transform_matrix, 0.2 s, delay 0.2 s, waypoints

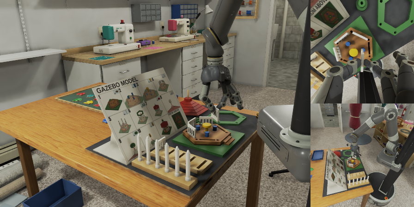R 442 230 152, 1 -4 -100, 22 -97 4, 2, tips 0 -13 176, 30 95 176, 0 12 178, -30 94 176. Base. Camera -574 468 527, 94 1 -33, -1 -100 -4
matrix: 0.975 0.220 0.006 0.442 0.220 -0.975 -0.041 0.230 -0.003 0.041 -0.999 0.152; gripper: 0.002; thumb: 0.000 -0.013 0.176; index: 0.030 0.095 0.176; middle: 0.000 0.012 0.178; ring: -0.030 0.094 0.176
base: 0.000 0.000 0.000

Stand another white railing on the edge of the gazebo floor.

matrix: 0.932 0.362 0.022 0.466 0.363 -0.930 -0.054 0.198 0.000 0.059 -0.998 0.118; gripper: 0.000; thumb: 0.000 -0.007 0.173; middle: 0.000 0.000 0.173; ring: -0.030 0.095 0.176
